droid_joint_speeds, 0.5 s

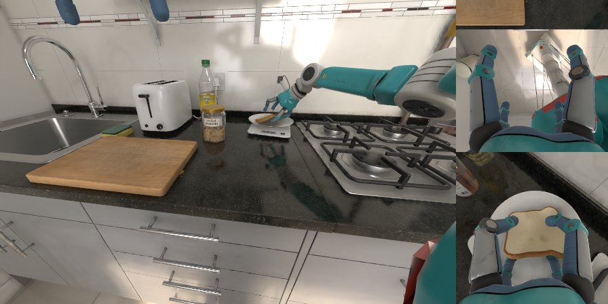R joints 26 59 -7 61 -110 51 -63, 582 -626 70, 69 1 -72, -51 -70 -50, 60, tips 0 -37 123, 36 0 123, 0 36 123, -36 0 123. L joints 109 21 -67 89 -71 96 2, 351 -49 305, 0 0 -100, 0 -100 0, 126, tips 0 73 123, 73 0 123, 0 -73 123, -73 0 123. Torso joints 534. Camera 149 -55 255, 70 -52 -48, -60 -80 0

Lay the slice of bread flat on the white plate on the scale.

[-0.04, 0.04, 0.02, 0.07, 0.01, 0.02, 0.04, 0.40, 0.000, -0.009, 0.000, 0.010, 0.000, 0.000, 0.000, 0.011, 0.000, -0.010, 0.000, 0.000, 0.00, 0.00, 0.00, 0.00, 0.00, 0.00, 0.00, 0.00, 0.000, 0.000, 0.000, 0.000, 0.000, 0.000, 0.000, 0.000, 0.000, 0.000, 0.000, 0.000, 0.000]
